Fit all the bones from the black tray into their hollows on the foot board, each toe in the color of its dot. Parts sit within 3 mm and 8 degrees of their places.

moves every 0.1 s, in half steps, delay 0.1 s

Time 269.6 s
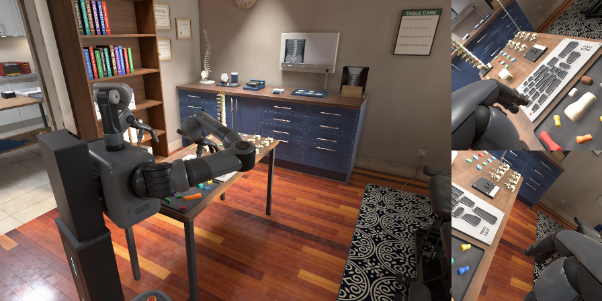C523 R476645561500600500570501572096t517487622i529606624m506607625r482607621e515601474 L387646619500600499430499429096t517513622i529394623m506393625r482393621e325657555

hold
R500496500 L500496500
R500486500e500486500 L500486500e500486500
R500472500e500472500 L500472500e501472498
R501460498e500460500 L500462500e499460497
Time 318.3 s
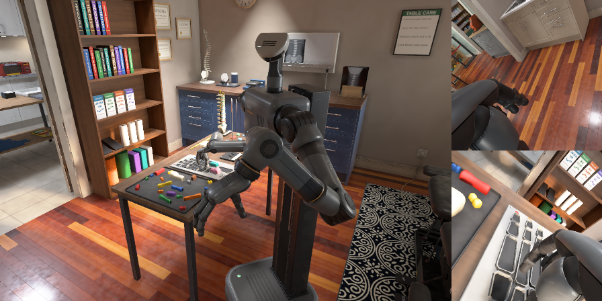C523 R460694645497600502425496566024t517518624i526574625m506543574r487540566e566635602 L498609394501600500595499531096t517513622i529394623m506393625r482393621e583620423

R456502403498492499500e489488546
R460502414499492502500e480502522
R469504431499494502500e480508508
R479508452e484508501
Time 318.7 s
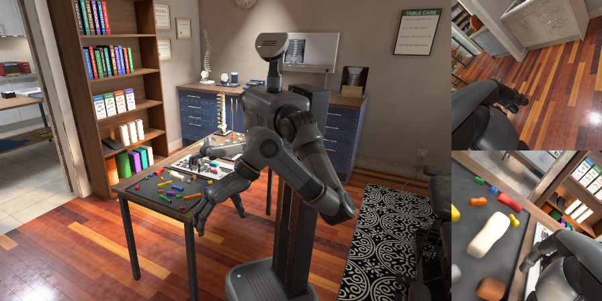C523 R452694626496600502422496562024t517518624i526574625m506544575r487540566e562635607 L498609394501600500595499531096t517513622i529394623m506393625r482393621e583620423

R489506477
R496502494
hold
hold
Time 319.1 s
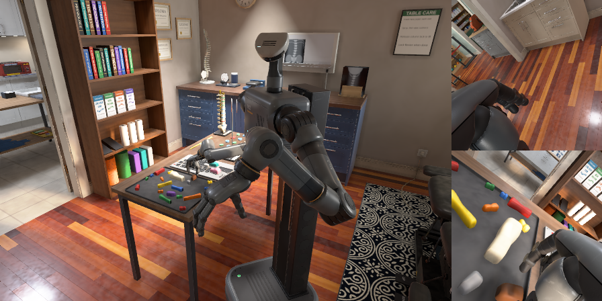C523 R451695623496600502421496562024t517518624i526574625m506544575r487540566e561636607 L498609394501600500595499531096t517513622i529394623m506393625r482393621e583620423

hold
hold
Re501506485
Re499516457
Re496522436
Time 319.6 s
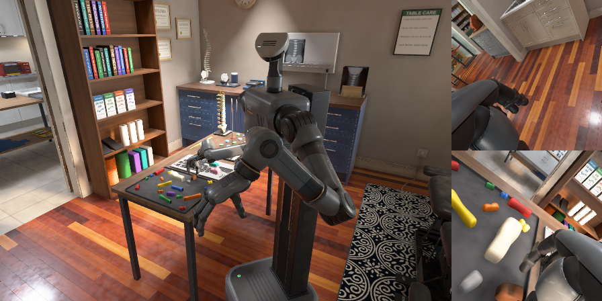C523 R451695623496600501421496562024t517518624i526574625m506544575r487540566e561637603 L498609394501600500595499531096t517513622i529394623m506393625r482393621e583620423

Re493522428
Re489518428
Re484516428
R500502500e487510445
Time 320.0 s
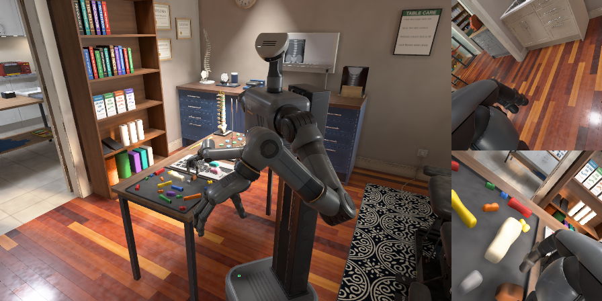C523 R451695623496600501421496562024t517518624i526574625m506544575r487540566e559641588 L498609394501600500595499531096t517513622i529394623m506393625r482393621e583620423

Re493504474
hold
hold
R502514501t500505500i499493500e503500513
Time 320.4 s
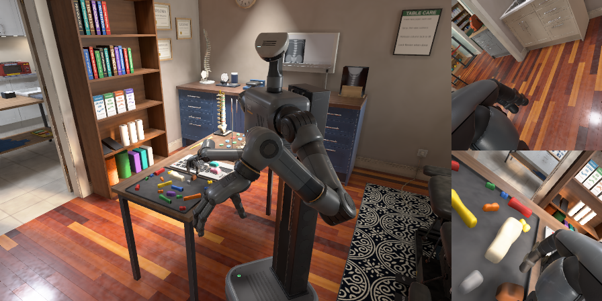C523 R451695623496600502421496562024t517518624i526574625m506544575r487540566e558642584 L498609394501600500595499531096t517513622i529394623m506393625r482393621e583620423

R502528501e506498525
R501530503t500505500i499493500e503496526
R499522502500502500500t500505500i499493500e501496521
R500512500t500504500i499493500e502496519
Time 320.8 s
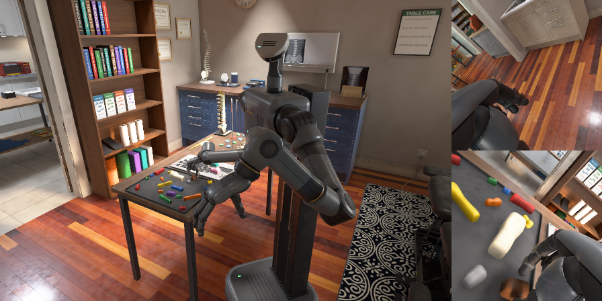C523 R451700623496600502422496562016t517523624i525567625m506544575r487540566e558641589 L498609394501600500595499531096t517513622i529394623m506393625r482393621e583620423

Rt500505500i499493500e505498518
Rt500502500i499494499
R500500500t501505499i500493498
Rt501510497i499489496m500500497r500500498
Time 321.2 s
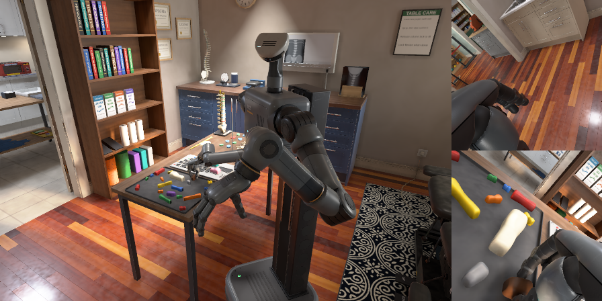C523 R451701623496600502422496562011t516525624i525561626m506544575r487540566e559641591 L498609394501600500595499531096t517513622i529394623m506393625r482393621e583620423

Rt502515496i499487495r500500497
Rm500500497
R500498500t503515496i499486495m500500497r500500497
R500492500m500500497r500500497e504496511
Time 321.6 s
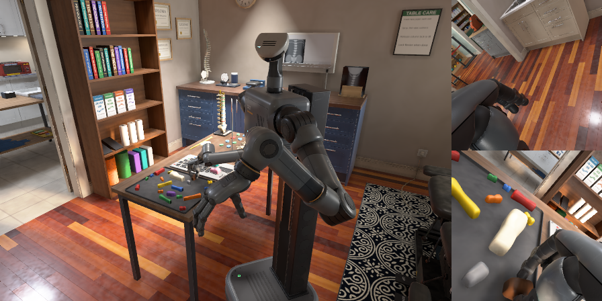C523 R451701623497600502422496562009t516526623i525560625m506544572r487540564e559641591 L498609394501600500595499531096t517513622i529394623m506393625r482393621e583620423

R501482503500496500500m500500497r500500497e507492526
R501474507500488500500e515482552
R505472513500480500500t503514497m500500497r500500497e520470581
R507476521498464499500e523450607
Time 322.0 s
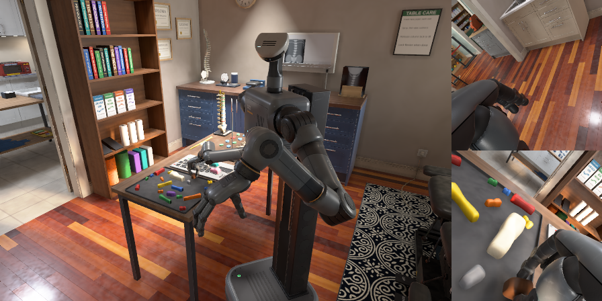C523 R451697624496600502418496558009t516527623i525560625m506544568r487540560e562637602 L498609394501600500595499531096t517513622i529394623m506393625r482393621e583620423

R510484529499448497500e522434620
R511490537499436497500m500500497r500501499e511412632
R512496539498430499500e492390639
R511498537497434501500e473374632
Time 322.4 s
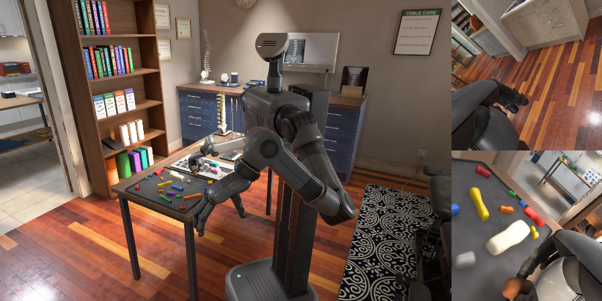C523 R454694632498600500401498514009t516527624i525560625m506544564r487541558e564619629 L498609394501600500595499531096t517513622i529394623m506393625r482393621e583620423

R510498534499440502500m500501499r500501499e446366618
R507500530500446500500e419362603
R506500528498450499500e392360583
R506500525497454501500r500501499
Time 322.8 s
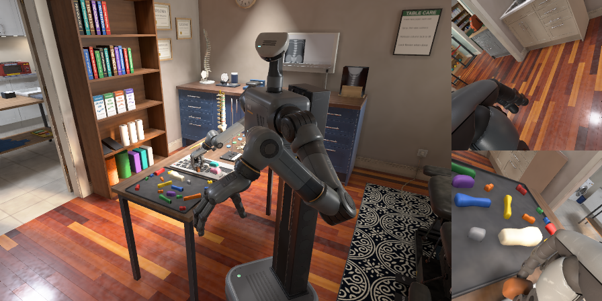C523 R456694637498600498403498477009t516527624i525560625m506545563r487542557e548590652 L498609394501600500595499531096t517513622i529394623m506393625r482393621e583620423

R504500524499458502500e349376531 Le500500500
R506498529500452500500e352410503
R508496533500444500500e385454490
R507500530500450500500e436492491
